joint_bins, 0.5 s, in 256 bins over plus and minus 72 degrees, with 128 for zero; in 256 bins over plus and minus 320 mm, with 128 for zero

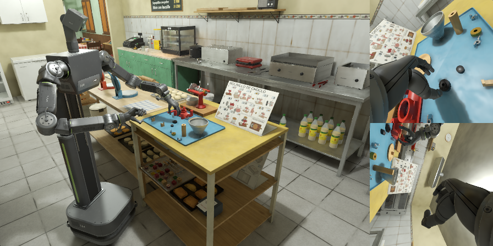R joints 27 45 -58 105 -103 -15 87, 553 -78 219, 97 17 -19, -7 89 45, 26, tips 13 13 91, 13 66 91, 6 37 62, -8 34 56, -18 33 50. L joints 17 44 -23 91 36 -55 19, 545 332 74, 0 0 -100, -100 4 0, 47, tips 13 -9 104, 20 -69 106, 5 -69 105, -8 -34 55, -18 -33 50. Torso joints 897. Base. Camera 1233 -1175 765, -34 84 -42, 93 36 -3

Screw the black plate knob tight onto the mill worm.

128 128 128 128 128 128 128 84 128 128 128 128 128 128 128 128 128 128 128 128 128 128 128 127 122 125 115 125 139 124 150 128 128 128 128 128 128 128 128 128 128 128 128 128 128 128 128 128 128 128
